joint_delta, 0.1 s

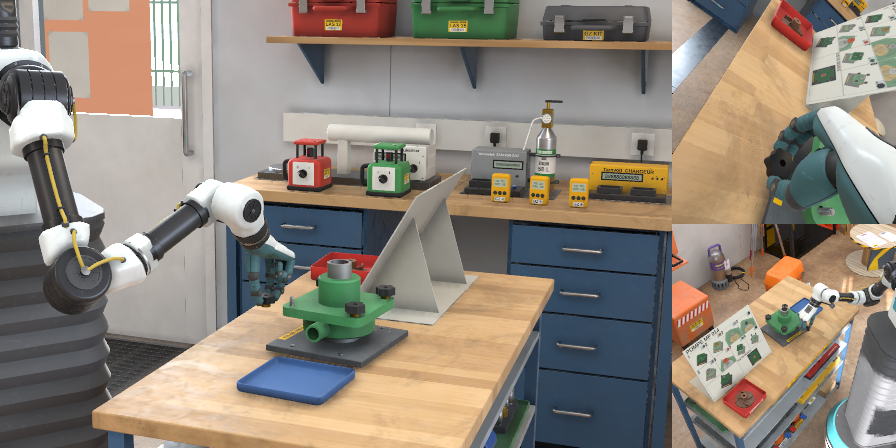R joints -4 31 124 42 -79 -12, 395 -283 87, 1 -1 -100, 86 52 0, 28, tips 15 26 124, 24 68 125, 6 70 125, -10 42 56, -22 42 51. Torso joints 461. Base. Camera -395 -1956 615, 48 85 -20, 87 -49 1

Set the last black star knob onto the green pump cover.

R499602513520536633485t502521494i498490497m500491497r500500500l501499501 B500500500
